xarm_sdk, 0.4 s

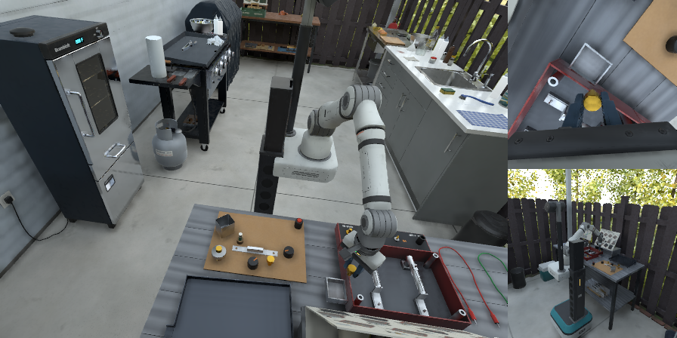R 142 -631 986, 0 1 -100, -67 74 1, 25. Base. Camera -154 -1118 1726, -5 77 -63, 99 12 7
arm.set_servo_cartesian([142.4, -630.9, 985.8, 179.3, 0.5, -137.8])
arm.set_gripper_position(196)
base.move(0.0, 0.0, 0.0)

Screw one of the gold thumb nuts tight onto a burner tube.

arm.set_servo_cartesian([238.3, -651.5, 985.7, 179.7, 0.4, -119.0])
arm.set_gripper_position(0)
base.move(-0.1, 0.0, 0.0)
